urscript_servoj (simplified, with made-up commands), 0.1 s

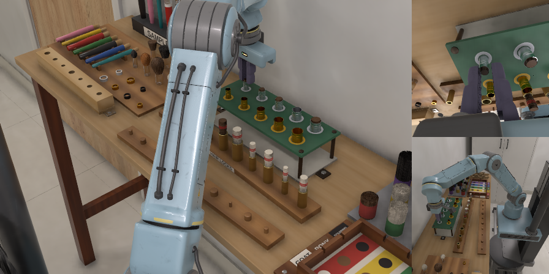R joints -34 37 4 71 -27 85 13, 542 349 107, 0 -1 -100, 0 -100 1, 13. Torso joints 404. Base. Camera -193 -477 765, 48 64 -60, 78 -63 -5
servoj([-0.5910, 0.6517, 0.0673, 1.2408, -0.4794, 1.4896, 0.2303])
rq_move(208)
set_torso([0.404])
set_base([0.000, 0.000, 0.0000])

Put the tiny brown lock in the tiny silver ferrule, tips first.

rq_move(173)
